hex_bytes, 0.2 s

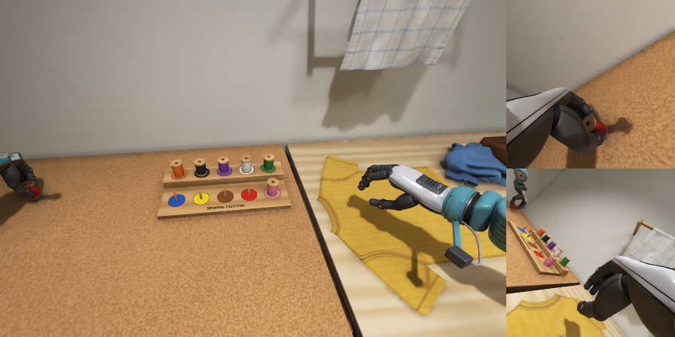R 260 362 343, -33 81 49, -46 -59 67, 24, tips 15 27 124, 21 66 125, 4 66 125. L -591 420 415, 0 100 0, 50 0 -86, 23, tips 16 -28 124, 21 -67 125, 4 -66 125. Base. Head 0 40. Camera 1259, 0 64 76, 100 0 0

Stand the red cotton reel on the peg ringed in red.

800800800800800800BF98008008008008008008008008008058096DA800800800E83800800800800800800800800800800800800800800
